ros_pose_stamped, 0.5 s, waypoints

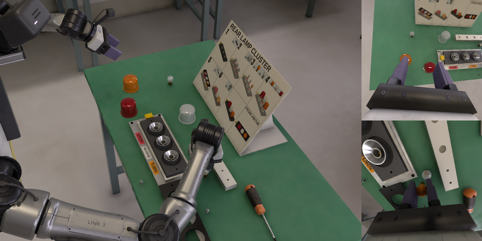R 614 -151 900, 5 20 -98, 97 -23 0, 22. L 497 329 1062, 70 -16 -69, -22 -97 0, 58. Base. Camera 169 -932 1979, 30 65 -70, 91 -41 1
right_pose: {position: {x: 0.6136, y: -0.1508, z: 0.8998}, orientation: {x: -0.781, y: -0.616, z: -0.080, w: 0.064}}
right_gripper: {position: 0.0222}
left_pose: {position: {x: 0.4971, y: 0.3291, z: 1.0618}, orientation: {x: 0.914, y: -0.103, z: 0.390, w: 0.045}}
left_gripper: {position: 0.0577}
base: {forward: 0.0000, left: 0.0000, turn_left: 0.000}

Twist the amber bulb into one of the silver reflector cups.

right_pose: {position: {x: 0.5737, y: -0.0882, z: 0.9045}, orientation: {x: -0.562, y: -0.820, z: -0.059, w: 0.088}}
right_gripper: {position: 0.0124}
left_pose: {position: {x: 0.4972, y: 0.3290, z: 1.0619}, orientation: {x: 0.914, y: -0.103, z: 0.390, w: 0.045}}
